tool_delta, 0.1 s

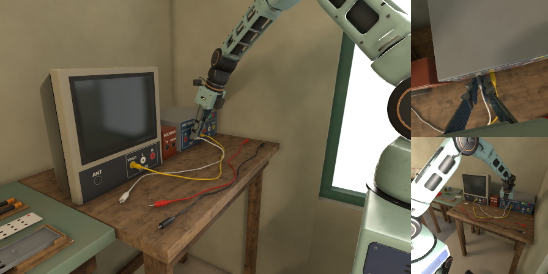R -34 260 904, -34 92 19, 51 1 86, 11. Camera 318, 0 29 96, 100 0 0

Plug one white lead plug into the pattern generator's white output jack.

R499500500500500500510
